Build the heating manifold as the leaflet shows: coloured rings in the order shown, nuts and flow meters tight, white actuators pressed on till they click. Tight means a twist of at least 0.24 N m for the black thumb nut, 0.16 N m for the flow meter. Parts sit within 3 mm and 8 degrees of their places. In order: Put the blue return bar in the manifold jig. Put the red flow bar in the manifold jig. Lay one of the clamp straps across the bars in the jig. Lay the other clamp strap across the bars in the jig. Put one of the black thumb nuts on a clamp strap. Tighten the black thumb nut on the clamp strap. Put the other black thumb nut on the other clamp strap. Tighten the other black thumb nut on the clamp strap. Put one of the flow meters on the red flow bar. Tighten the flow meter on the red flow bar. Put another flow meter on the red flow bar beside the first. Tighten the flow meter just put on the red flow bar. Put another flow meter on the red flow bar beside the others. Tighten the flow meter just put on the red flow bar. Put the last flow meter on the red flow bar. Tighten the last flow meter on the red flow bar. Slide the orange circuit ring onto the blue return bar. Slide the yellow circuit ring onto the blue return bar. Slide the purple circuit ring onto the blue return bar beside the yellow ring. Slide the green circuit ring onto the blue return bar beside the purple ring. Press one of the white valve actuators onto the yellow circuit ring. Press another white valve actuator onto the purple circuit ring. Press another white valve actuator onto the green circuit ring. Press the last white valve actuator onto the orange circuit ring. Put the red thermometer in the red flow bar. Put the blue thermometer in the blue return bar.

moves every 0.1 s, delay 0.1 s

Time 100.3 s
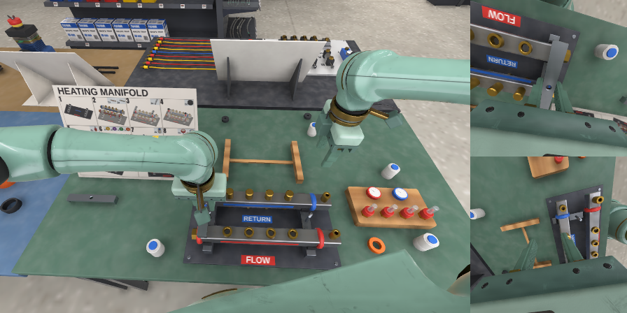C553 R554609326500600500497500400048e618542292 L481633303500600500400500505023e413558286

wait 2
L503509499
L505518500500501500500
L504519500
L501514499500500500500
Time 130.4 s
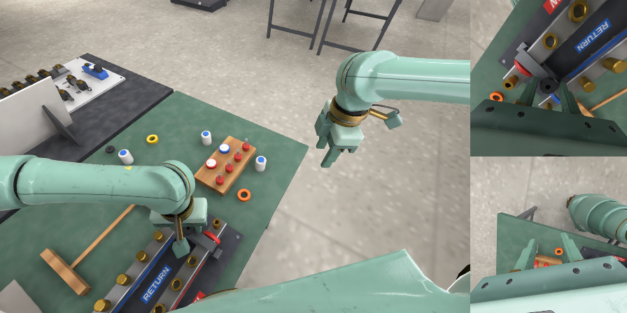C553 R554610326500600501497500400048e618542292 L471638291499600500401499489042e402564279

L500499500500450500500
L500499500500468500500
L500499500500489500460
L500499500500500500460
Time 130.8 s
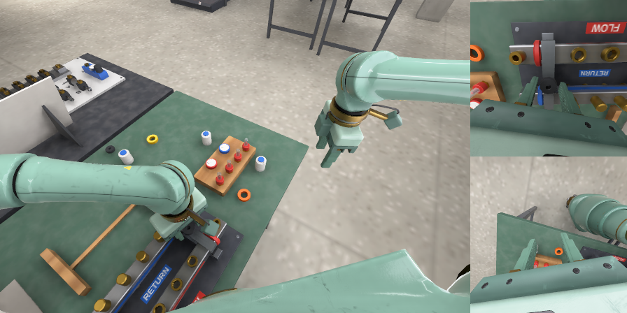C553 R554610326500600500497500400048e618542292 L471638291500600500429500429042e402563279

L500499499500507500490
L500499499500525500490
L500499499500543500490
L500499499500553500500
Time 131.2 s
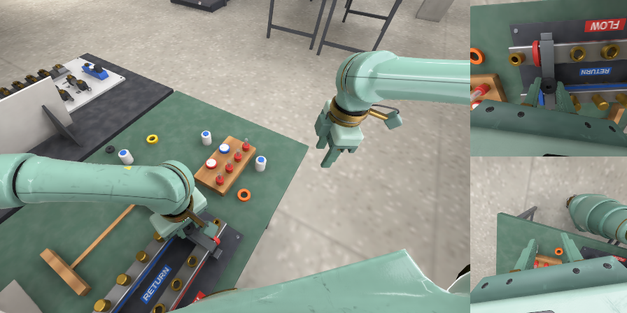C553 R554610326500600500497500400048e618542292 L471638291500600500420500440030e402563279

L500499499500554500500
L500499499500554500500e499504498
L500499499500555500500
L499499499500554500500
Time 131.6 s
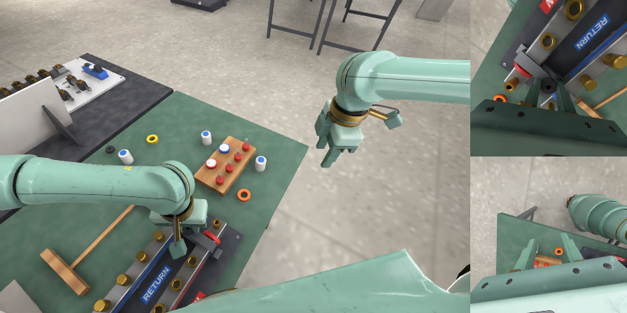C553 R554610326500600500497500400048e618542292 L471638291500600500401500515030e402564279

L499499499500554500500
L499499499500554500500
L499499499500554500500e499504498
L499499499500555500500
